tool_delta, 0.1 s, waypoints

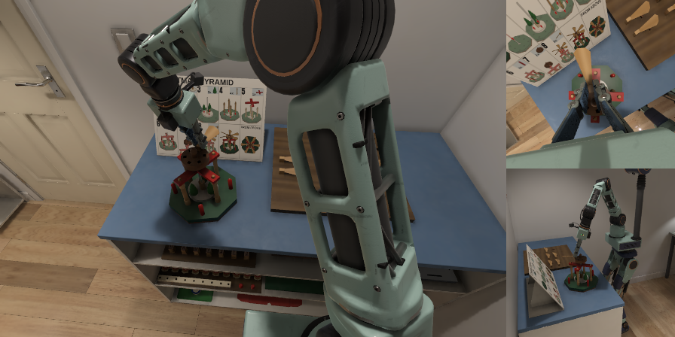R -156 456 516, 14 94 30, 91 0 -41, 13. Base. Head 5 48. Camera 680, 0 74 67, 100 0 0

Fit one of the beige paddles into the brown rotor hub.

R500500500499501500510 B500500500 E500500
